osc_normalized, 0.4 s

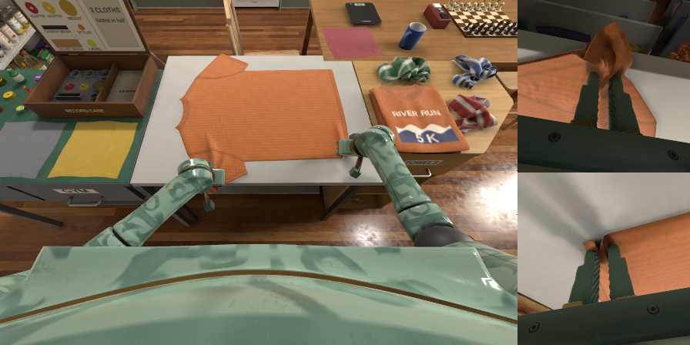R 523 -313 777, 43 0 -91, 2 100 1, 11. L 420 159 777, 43 1 -90, 2 100 2, 11. Base. Head 0 63. Camera 104 0 1430, 46 0 -89, 0 -100 0

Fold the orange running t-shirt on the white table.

[0.001, 0.032, 0.000, -0.001, 0.002, -0.004, 0.93, -0.001, -0.027, 0.000, -0.002, -0.005, 0.001, 0.92, 0.000, 0.000, 0.000, 0.000, 0.000]
